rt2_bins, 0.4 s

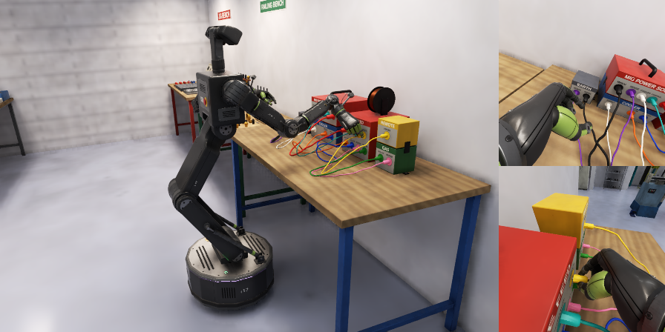R 660 -287 942, 52 -8 -85, -14 -99 0, 0, tips 9 40 123, 15 64 126, 6 46 63, -10 43 55, -22 42 50. L 458 353 1027, 42 -66 -62, -85 -53 -1, 18, tips 15 -23 124, 16 -70 125, 6 -43 74, -10 -40 66, -22 -39 59. Base. Camera -478 -1788 1457, 31 89 -34, 94 -35 -5

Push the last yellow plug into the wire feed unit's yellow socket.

0 132 129 128 128 128 128 255 128 128 128 128 128 128 128 128 128 128 128 128 128 128 128 128 128 128 128 128 128 206 128 128 128 128 128 128 128 128 128 128 128 128 128 128 128 128 128 128
